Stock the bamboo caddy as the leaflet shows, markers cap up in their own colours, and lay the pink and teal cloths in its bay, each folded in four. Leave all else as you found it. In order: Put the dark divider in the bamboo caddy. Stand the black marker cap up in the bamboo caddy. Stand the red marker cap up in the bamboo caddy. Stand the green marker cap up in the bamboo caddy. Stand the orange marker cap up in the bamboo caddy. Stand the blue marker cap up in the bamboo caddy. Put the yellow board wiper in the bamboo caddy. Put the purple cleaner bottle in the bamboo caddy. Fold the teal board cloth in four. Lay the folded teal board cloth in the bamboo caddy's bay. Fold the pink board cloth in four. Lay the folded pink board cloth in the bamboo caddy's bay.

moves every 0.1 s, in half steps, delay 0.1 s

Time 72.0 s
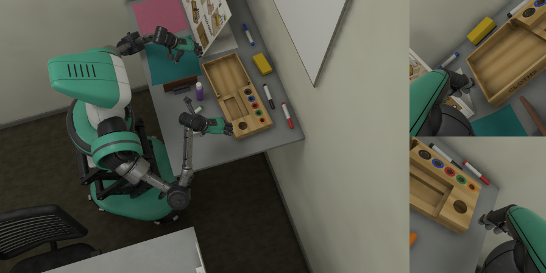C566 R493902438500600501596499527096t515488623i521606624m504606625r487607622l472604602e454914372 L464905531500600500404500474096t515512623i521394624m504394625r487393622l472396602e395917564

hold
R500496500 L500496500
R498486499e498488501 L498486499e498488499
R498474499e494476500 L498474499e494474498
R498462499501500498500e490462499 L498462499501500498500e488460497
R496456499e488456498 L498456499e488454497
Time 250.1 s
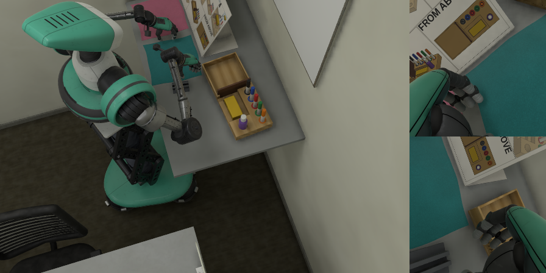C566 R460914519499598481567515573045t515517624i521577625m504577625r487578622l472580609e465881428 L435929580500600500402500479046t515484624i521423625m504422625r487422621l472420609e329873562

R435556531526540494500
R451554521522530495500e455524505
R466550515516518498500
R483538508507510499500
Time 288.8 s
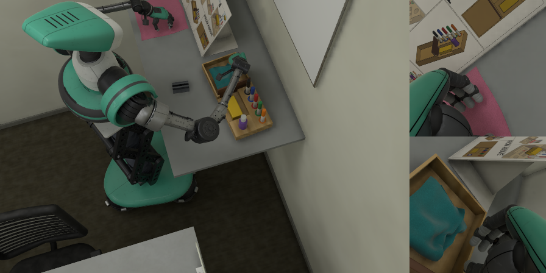C566 R522913520527596507465503594020t515529625i521564626m504564625r487565621l472567609e482863420 L430930597500600499404500474046t515484625i521423625m504422625r487422622l472421609e328869565

hold
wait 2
L500506500
L501514502
L501524502500500503500
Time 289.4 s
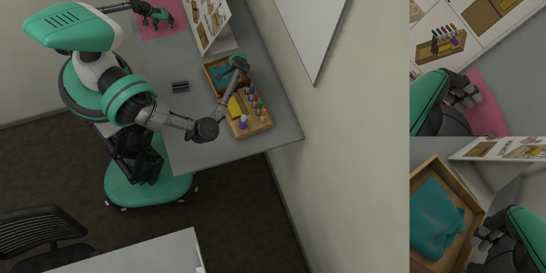C566 R522913520527596507465503594020t515529625i521564626m504564625r487565621l472567609e482863420 L430930597500600500404500473046t515484625i521423625m504422625r487422622l472421609e328870565

L501526502
L501522502
L501514502
L500508500
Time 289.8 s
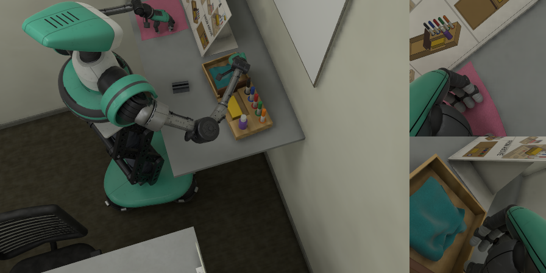C566 R522913520527596507465503594020t515529625i521564626m504564625r487565621l472567609e482863420 L431935597499600499404499473046t515484625i521423625m504422625r487422622l472421609e330871564

L499506498
L499506493
L503506485m501499501
L508504468i500499501
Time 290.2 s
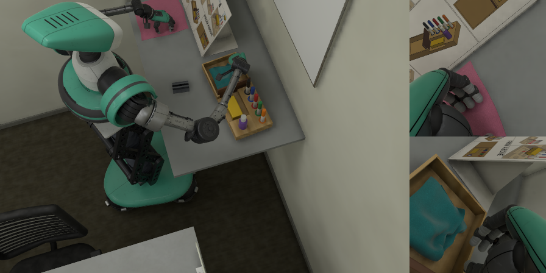C566 R521913520527596507465503594020t515529625i521564626m504564625r487565621l472567609e482863420 L431936597500600500404500473046t515484625i521423625m504423625r487422622l472421609e330872563

L511504453
L512504442
L514504438
L514504435
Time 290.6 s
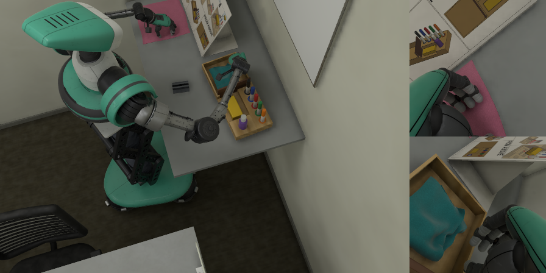C566 R522913520527596507465503594020t515529625i521564626m504564625r487565621l472567609e482863420 L433936590500600500404500473046t515484625i521423626m504422626r487422622l472421609e330874561

L514506435
L516504436
L516504436m499500500
L514504435
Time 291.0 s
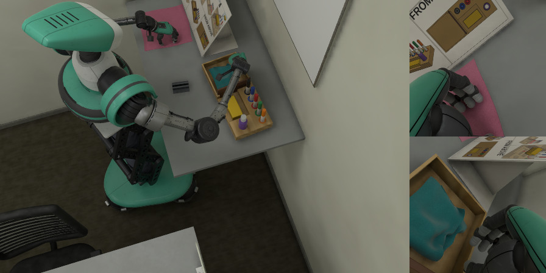C566 R522913520527596507465503594020t515529625i521564626m504564625r487565621l472567609e482863420 L436936578500600500404500473046t515484625i521422626m504422626r487422622l472421609e330877557

L514504435i501500500
L514504435
L516504436i501500499
L516504436
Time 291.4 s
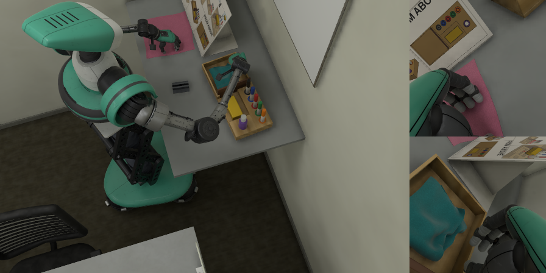C566 R522913520527596507465503594020t515529625i521564626m504564625r487565621l472567609e482863420 L439936567500600500404500473046t515484625i521423626m503423625r487422622l472421609e332881552

L516504436m501500500
L514502438
L514502438
L514504438i499500500
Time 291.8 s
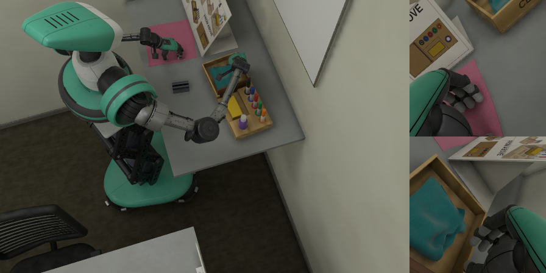C566 R522913520527596507465503594020t515529625i521564626m504564625r487565621l472567609e482863420 L442936555499600500404499473046t515484625i522423625m504423625r487422622l472421609e334885547

L514504443m500499500
L511504456i499500501
L506502469i500500501
L502502483
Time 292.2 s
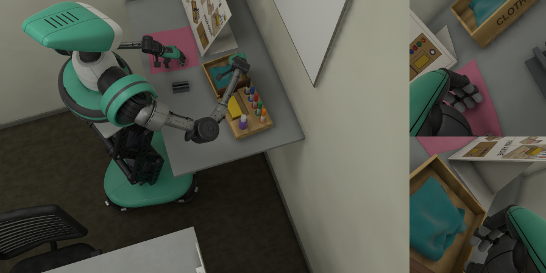C566 R522913520527596507465503594020t515529625i521564626m504564625r487565621l472567609e482863420 L445936543499600500404499473046t515484625i521423625m504423625r487422622l472421609e337889541

hold
L499504498
hold
hold
R496496501501504504500t500495500i500505500m500505500r500505500l500505500 L499496498
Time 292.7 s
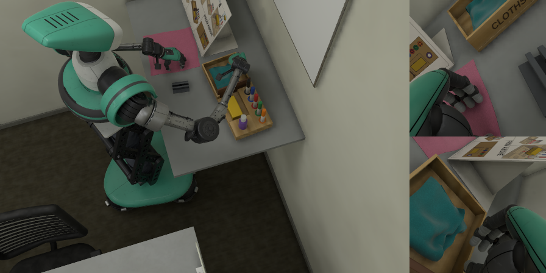C566 R522913520527596507465503594020t515529625i521564626m504564625r487565621l472567609e482863420 L445936541499600500404499473046t515484625i521423626m504422625r487422622l472421609e337889540

R488492504502508512500t500490500i500511500m500511500r500511500l500510500 L498490501
R475488510502516519500t500488500i500512500m500512500r500512500l500512500 L497478512500502500500i501500500
R456486515505524522500 L496472527
R432486521505534522500r500504500 L490468549500502500500
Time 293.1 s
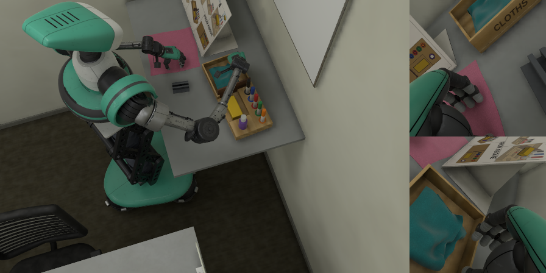C566 R518911521519598507472498596041t515519625i521575626m504575625r487576622l472578609e482863420 L445933542499600500404499474046t515484625i521423626m504422625r487422622l472421609e337889541

R413490523502544522500 L485470568500502500500
R399494527499550518500 L481476589500504500500i499500500
R391498530498554514500 L479482601500504500500
R387498531497556512500 L479484609500504500500
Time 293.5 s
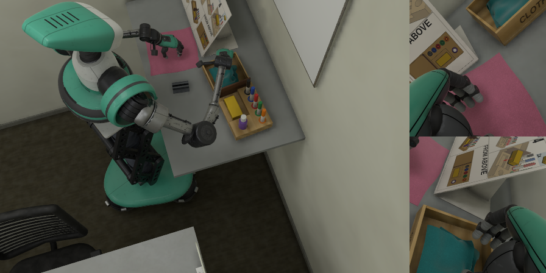C566 R503910525508600505498496600045t515517625i521577626m504577625r487578621l472580609e479866417 L443928554499600500403499475046t515484625i521423626m504422625r487422622l472421609e335884549

R387498529497556512500 L479486609500504500500
R387498529497556512500e462544543 L479486609500506500500
R390500529497556512500 L477486606
R390500529497556512500 L479492596500504500500
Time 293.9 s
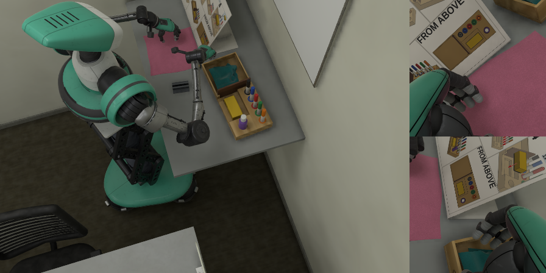C566 R477910531499600501541499591045t515517625i521577626m504577625r487578622l472580609e473875422 L438925578499600500402499480046t515484625i521423626m504422625r487422622l472421609e332877559

R389504527497556512500 L484504582
R396514527498554507500 L489516560502502499500
R408530525496550501500 L492522537
R426552523495542494500 L495522517
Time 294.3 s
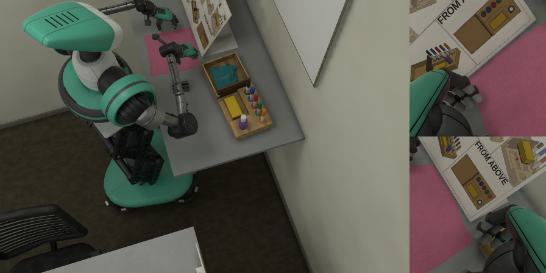C566 R456912537493600502572504570045t515517625i521577626m504577625r487578622l472580609e461884435 L435926593500600500402500481046t515484625i521423626m504422625r487422622l472421609e332872564

R444564519495532491500 L498518504500500500500
R464570513497522490500e463510527 L500512500
R479562506498514491500
R492546503
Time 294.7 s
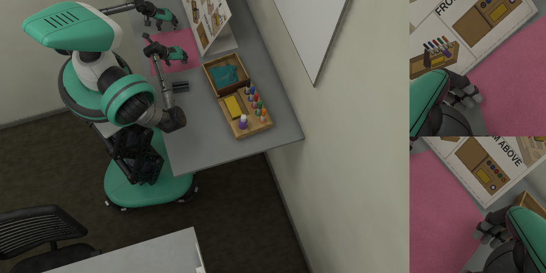C566 R446924541499600500585501553045t515517625i521577626m504577625r487578622l472580609e449888444 L435930594500600500402500481046t515484625i521423626m504422625r487422622l472421609e332873564

R496528501499502498500
R500512500
hold
hold
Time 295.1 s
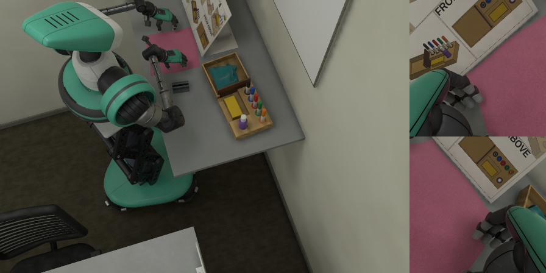C566 R445929541500600500586500551045t515517625i521577626m504577625r487578622l472580609e447889445 L435930594500600500402500481046t515484625i521423626m504422625r487422622l472421609e332873564

hold
R500502500 L500502497
R498508501 L499508496
R495516504 L498514494
R494520505500498500500 L495518494
R495524504 L496522495
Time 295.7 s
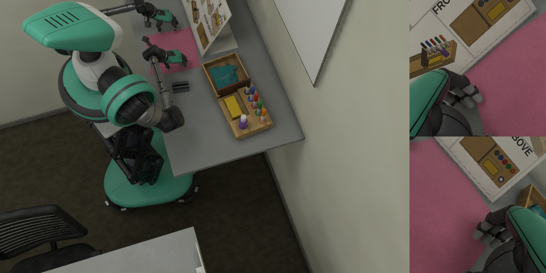C566 R445931541500600500586500551045t515517625i521577626m504577625r487578622l472580609e447889445 L435931594500600500402500481046t515484625i521423626m504422625r487422622l472421609e332873563

R497526502 L498528497
R498526501 L500528497
R500520500 L500522500
R500518497 L497518500
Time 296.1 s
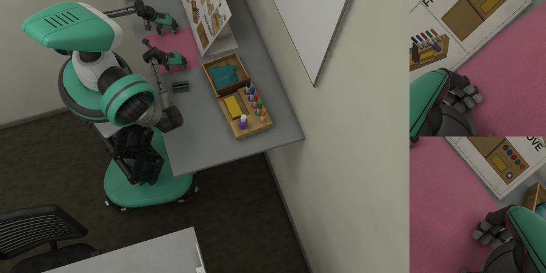C566 R445936542500600500586500552045t515516625i521577625m504577625r487578622l472580609e445889446 L435936593500600500402500481046t515484625i521424625m504423625r487422622l472421609e333874562

R500514497498500501500 L497514500i501498500
R500512500 L498512501
R500510500 L498510501
Rt501499500 Lm499500501
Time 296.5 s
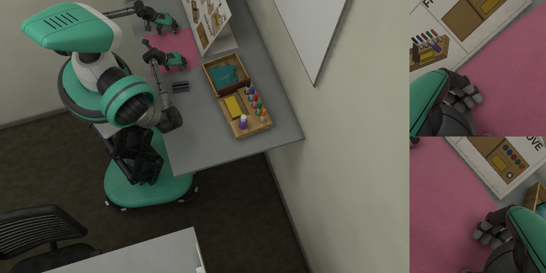C566 R444936542500600500586500552045t515517625i521577625m504577625r487578622l472580609e445889446 L435936593501600501402501481046t515484625i521423625m504422625r487422622l472421609e333875562

R500508497
Ri500501500 Li500498500
Rm500501500
Lt500499500
Rt500503500i500498500m500498500r500497500l500497500 Lt500497500i500502501m500503501r500503500l500502500
R500508500t500505500i500495500m500495500r500495500l500495500 L497508500t500495499i500504500m500505500r500505500l500505500
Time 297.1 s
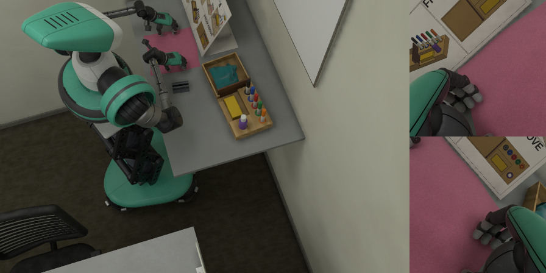C566 R444936542500600500585500552046t515517624i521577625m504577625r487578622l472580609e445889445 L435936593500600501402500481046t515484625i521422625m504423625r487422622l472421609e333875562

Rr500495500l500495500 L497508500497498502500t500495500i500505500r500505500
R501508502t500505500i500495500m500495500r500495500l500495500 L497508500t500495500i500506500m500505500r500505500l500505500
Rt500504500i500495500m500495500r500495500l500495500 Lm500505500r500506500l500505500
R498508501t500504500r500495500l500495500 Lt500496500i500505500r500506500l500505500
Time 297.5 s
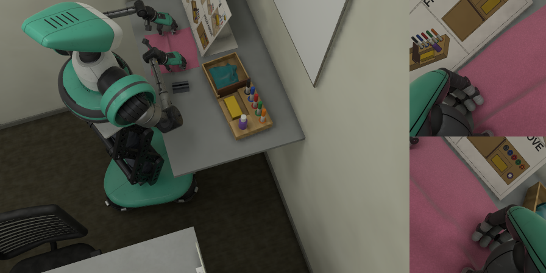C566 R445936542500600500586500552037t515520624i521573625m504572625r487572622l472573609e445889446 L435936593500600500402500481035t515479624i521427625m504429625r487428622l472427609e333875562

R498506501t501505500i500495500m500495500r500495500l500495500 Lt500496500i500505500m500505500r500506500l500505500
Rt501505500i500495500m500495500r500495500l500495500 Lt500495500i500505500m500504500r500506500l500505500
R501506502498500501500t501505500m500495500r500495500l500495500 L498506501t500495500i500505500m500504500r500506500l500505500
Rt501505500i500495500m500495500r500495500l500495500 Lt500495500i500505500m500504500r500506500l500506500
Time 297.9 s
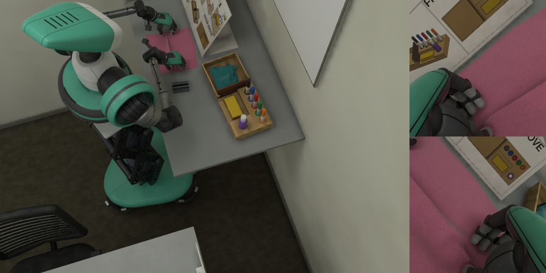C566 R444936543500600500586500552029t514524625i521568625m504567625r487566622l472568609e445889446 L435936593500600499402500480027t515475625i521432625m504434625r487435622l472432609e333875562

R500508503t501506500i500495500m500495500r500495500l500495500 Lt500495500i500505500m500504500r500506500l500506500
R498506501t500506500m500495500r500495500l500495500 L497508500t500495500i500505500m500504500r500506500l501506500
Rt500506500i500495500m500495500r500495500l501495500 Lt500495500i500505500m500504500r500506500l501506500
Rt500506500i500495500m500495500r500495500l501495500 Lt500495500i500505500m500504500r500506500l500506500
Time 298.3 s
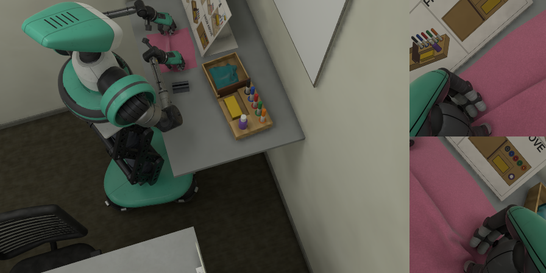C566 R444936543499600500585501552016t515530625i521563625m504560625r487559622l472561609e445889447 L435936593500600499402500480015t515469625i521439625m504439625r487443622l472440609e333875562

Rt500506500i500495500m500495500r500495500l500495500 L498506501t500494500i500505500m500504500r500506500l500506500
Rt501506500i500495500m500495500r500495500l500495500 Lt500494500i500505500m500504500r500506500l500506500
Rt501506500i500495500m500495500r500495500l500495500 Lt500494500i500505500m500504501r500505499l500506500
R502508499t501507500i500495500m500495500r500495500l500495500 Lt500493499i500506500m500504500
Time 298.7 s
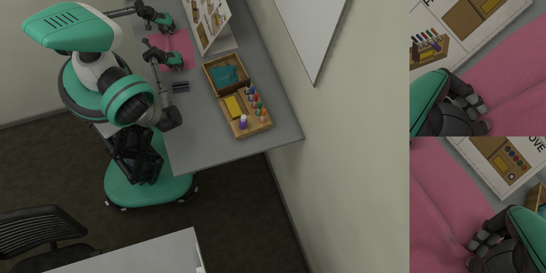C566 R444936543499600500585501552005t514536625i521557626m504554626r487553622l472554609e445889447 L434936593500600499402500480006t515465625i521444626m504444625r487451622l472448610e333875562

Rt500507500i500494500m500494500r500495500l500495500 Lt500491499i500506499m500505500
Rt500503499i500493499m500494499 Lt500491499i500507499m500505500
Ri500492498m500498499 Lt500496499i500502499m500505500
Rt502522492i499488495m501493496 Lm500506499
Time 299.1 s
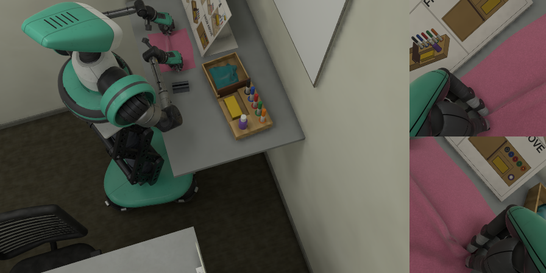C566 R444935543499600500585501552001t515536626i521553626m504551627r487547622l472549609e445889447 L435936593500600499402500480000t515463626i521447626m504448626r487453621l472451610e333875562

Rt504538483i498482491m501490494 Lt502478492i499511496m500505497
Rt507549472i497476487m501486492 Lt504463483i498519492m501508495
R502508499t506547473 Lt506452473i497525488m501511493
Lt506454473i497525487
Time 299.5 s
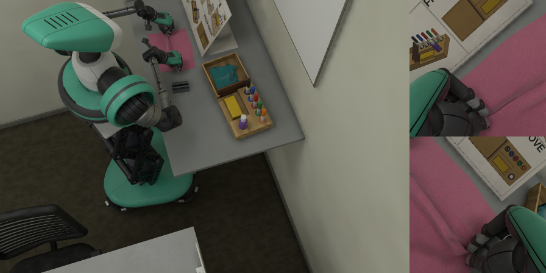C566 R444935543499600500585501552000t515538625i521553626m504551626r487547622l472549609e445889447 L434936593500600499402500480000t515460625i521448626m504450625r487453621l472451610e333875562

Li497526487
R503504500t506546473 L500504503t506456474i497528486
R503496500 L498496501
R503484500 L498484501
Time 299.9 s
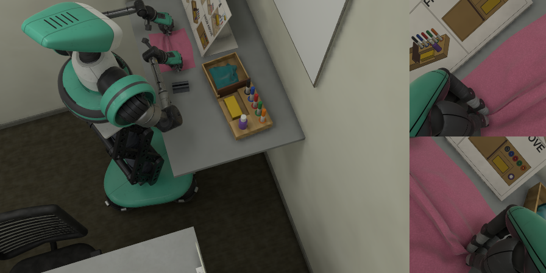C566 R444935543499600500585501552000t515539625i521553626m505552626r487547622l472549609e445889447 L434935593500600499402499481000t516458625i522446627m502453624r487453621l472451610e333874562

R502470499499502498500 L500470503t506456474
R500466497 L500466503
R499470498 L498470501
R499482498 L498480501
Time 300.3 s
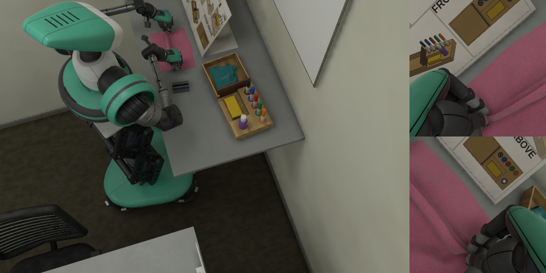C566 R444930543500600499586501551000t515539625i521553626m505552626r487547622l472549609e445889447 L434930593499600499402499481000t516457625i522445627m502453624r487453621l472451609e332873563

hold
R500498500500500500500
L500500500
hold
L499500498503500500500
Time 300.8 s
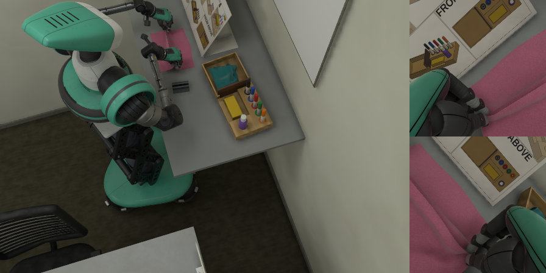C566 R444928543500600499586501551000t515539625i521553626m505552626r487547622l472549609e445889447 L434929593499600499402499481000t516457625i522445627m502453624r487453621l472451609e331872564

hold
L500500500
hold
hold
R502494499 L500494500
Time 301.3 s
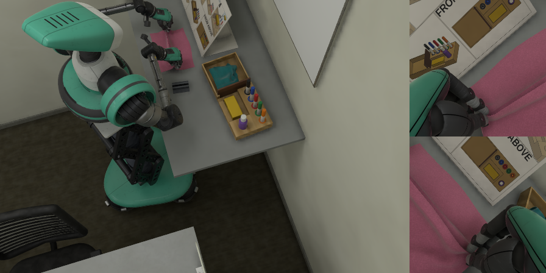C566 R444928543500600499586501551000t515539625i521553626m505552626r487547622l472549609e445889447 L434929593499600500402499481000t516457625i522445627m502453624r487453621l472451609e331872564

R502488499 L500488500
R500478500 L500478500
R500472500 L500470500
R498462501 L499462498
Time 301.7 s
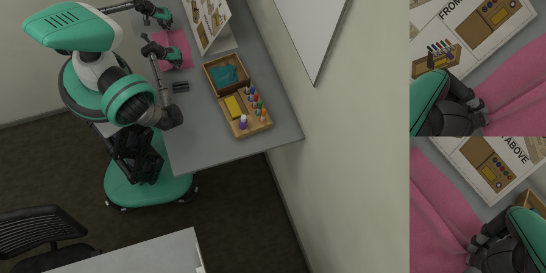C566 R444926543500600499586501551000t515539625i521553626m505552626r487547622l472549609e446889447 L434926593499600500402499480000t516457625i522445627m502453624r487453621l472451609e331872564

R499458498 L496458498
R492454496500498500500 L491454495
R487454493e509496505 L483454491500498500500
R480454488500496500500 L473454486499496498500
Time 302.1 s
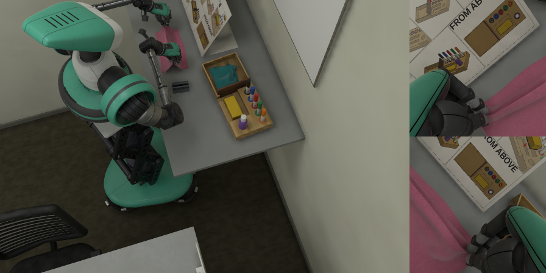C566 R443917542500600499585501552000t515539625i521553626m505552626r487547622l472549609e446888449 L433917593499600501402499481000t516457625i522445627m502453624r487453621l472451609e329869566

R475456484500496500500 L466456483499496498500
R469462481500496500500 L462464482500496500500
R468472482500496500500 L461472480500496500500
R468482482500494500500 L460482478498494501500
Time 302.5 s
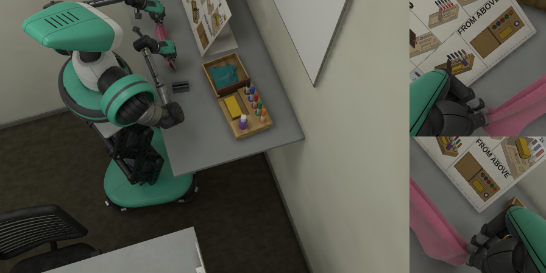C566 R439910540500600500584500554000t515539625i521553626m505552626r487547622l472549609e447888449 L427910590500600501402500478000t516457625i522445627m502453624r487453621l472451609e321863566

R468488482 L461488480
R472494481500496500500 L465494482498496501500
R476498486 L472498484
R483500491498496501500 L477500487500498500500
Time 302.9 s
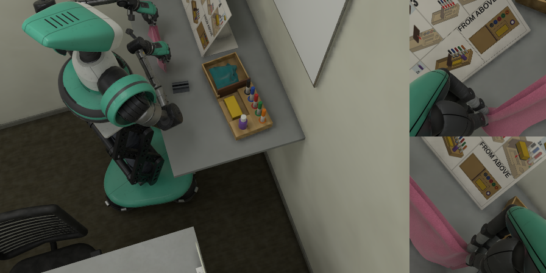C566 R432907536500600500582500557000t515539625i521553626m505552626r487547622l472549609e445889448 L419907585500600500403500475000t516457625i522445627m502453624r487453621l472451609e313857565

R488498494 L485500491500498500500
L492500496
R499500498
hold
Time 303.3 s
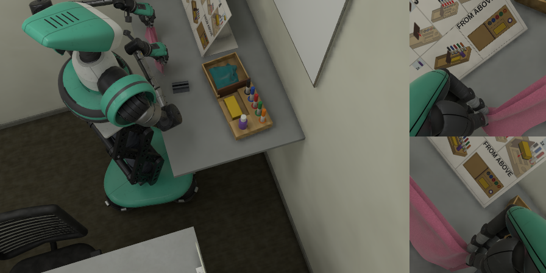C566 R430907534500600500582500558000t515539625i521553626m505552626r487547622l472549609e444889448 L416907584500600500404500473000t516457625i522445627m502453624r487453621l472451609e309855563

L500498500501500502500
hold
hold
hold
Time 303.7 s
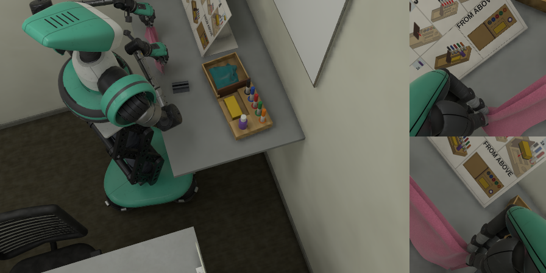C566 R430907534500600499582501558000t515539625i521553626m505552626r487547622l472549609e444889448 L416907584499600500404500473000t516457625i522445627m502453624r487453621l472451609e309855563

hold
R502504499 L503504500
R506508501502500499500 L506508501
R508516501 L510516503
